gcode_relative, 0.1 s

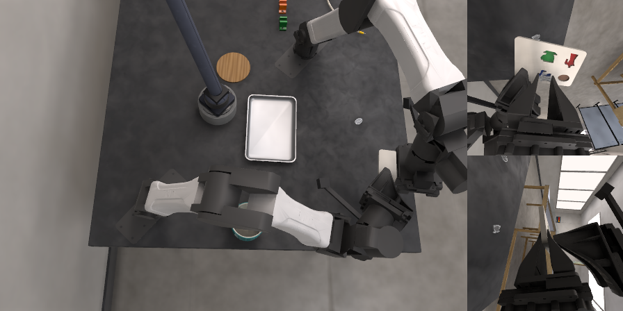R 422 94 119, 0 99 -14, -23 13 96, 8. L 449 124 146, 27 -10 -96, 83 53 18, 23. Camera 317 -287 927, -20 22 -95, 74 67 0

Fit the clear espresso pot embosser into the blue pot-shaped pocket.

T1 G91 G1 X0.0 Y0.0 Z0.0 A0.0 B0.0 C0.0 S3.3
T2 G91 G1 X0.2 Y-0.2 Z-2.2 A0.1 B0.2 C0.0 S20.5
